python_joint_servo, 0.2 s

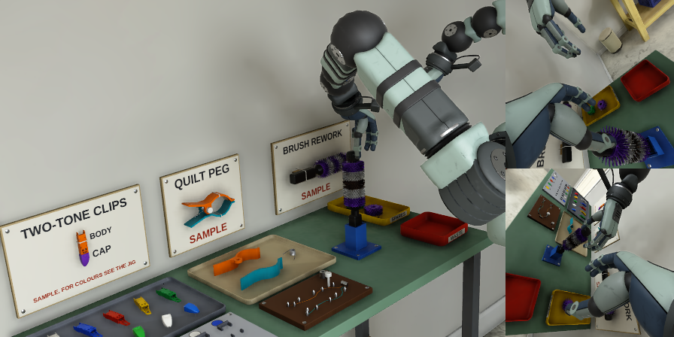R joints 166 36 14 109 9 -42 -67, 464 -202 276, 1 0 -100, 51 86 0, 58, tips 12 4 105, 20 74 106, 5 74 106, -9 34 56. L joints 139 7 39 89 0 -36 -53, 504 -48 232, 0 0 -100, -25 97 0, 53, tips 14 -1 104, 20 -67 105, 5 -67 105, -8 -34 55. Torso joints 657. Base. Camera -405 1072 641, 72 -63 -29, -67 -74 -8
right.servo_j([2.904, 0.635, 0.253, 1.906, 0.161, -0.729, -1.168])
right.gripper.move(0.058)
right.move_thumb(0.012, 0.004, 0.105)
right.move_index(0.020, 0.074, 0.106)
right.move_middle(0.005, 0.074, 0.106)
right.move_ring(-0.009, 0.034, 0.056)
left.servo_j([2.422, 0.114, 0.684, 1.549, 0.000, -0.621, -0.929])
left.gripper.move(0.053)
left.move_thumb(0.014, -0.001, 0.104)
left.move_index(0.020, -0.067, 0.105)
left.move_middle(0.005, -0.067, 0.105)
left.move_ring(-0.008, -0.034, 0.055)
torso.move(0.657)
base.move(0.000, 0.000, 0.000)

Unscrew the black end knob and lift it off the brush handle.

right.servo_j([2.899, 0.632, 0.256, 1.903, 0.160, -0.729, -1.166])
right.move_thumb(0.012, 0.003, 0.105)
left.servo_j([2.376, 0.095, 0.673, 1.454, -0.010, -0.667, -0.944])
left.gripper.move(0.041)
left.move_thumb(0.014, -0.015, 0.104)
left.move_ring(-0.008, -0.034, 0.056)
base.move(0.000, 0.000, -0.001)
